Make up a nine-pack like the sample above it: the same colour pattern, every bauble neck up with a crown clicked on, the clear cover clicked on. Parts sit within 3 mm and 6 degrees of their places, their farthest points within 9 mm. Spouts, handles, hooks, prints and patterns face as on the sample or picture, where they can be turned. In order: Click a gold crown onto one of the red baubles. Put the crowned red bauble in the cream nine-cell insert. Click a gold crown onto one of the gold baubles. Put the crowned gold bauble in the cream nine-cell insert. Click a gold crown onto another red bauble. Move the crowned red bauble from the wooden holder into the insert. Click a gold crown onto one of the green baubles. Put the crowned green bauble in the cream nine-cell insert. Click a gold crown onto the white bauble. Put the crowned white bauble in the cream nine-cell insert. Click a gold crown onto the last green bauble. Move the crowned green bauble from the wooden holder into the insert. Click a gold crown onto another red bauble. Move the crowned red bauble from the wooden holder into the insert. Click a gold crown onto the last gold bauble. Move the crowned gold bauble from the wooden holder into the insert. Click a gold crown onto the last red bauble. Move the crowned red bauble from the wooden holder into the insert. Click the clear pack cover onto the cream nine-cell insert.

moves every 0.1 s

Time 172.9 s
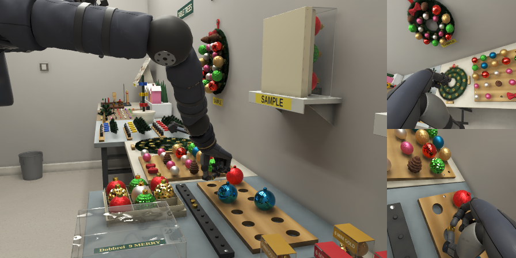C511 R517582499499600500562501578003t518533606i518559608m506544568r490541561l478540555e490484417 L427485570500600500428500430096t515512623i521394624m504394625r487393622l472396602e339470577

R534486534500511499500e497503537
R533488533500510499500e494507534
R530490531500508500500e493509537
R524493525500506500500e492507532
R515498516
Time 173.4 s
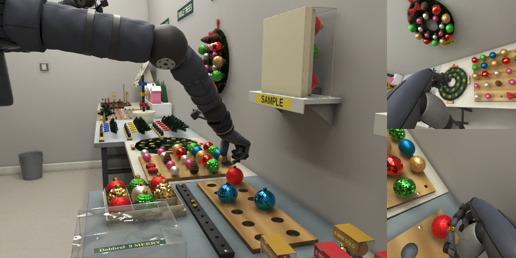C511 R533576516499600499574501567003t517533606i518559608m506544568r490541561l478540555e487487436 L427485570500600500428500430096t515512623i521394624m504394625r487393622l472396602e339470577

R508502507501502499500
R503503502
hold
hold
hold
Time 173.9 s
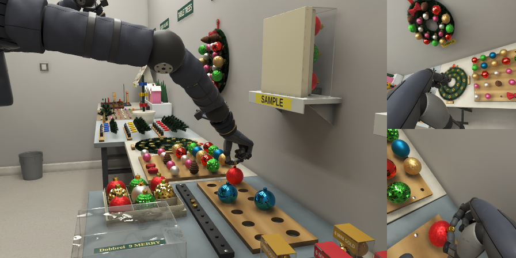C511 R535577518500600500575500566003t517533606i518559608m506544568r490541561l478540555e486489439 L427485570500600500428500430096t515512623i521394624m504394625r487393622l472396602e339470577

R501503501
R502506501
R502507500
R501506500
hold
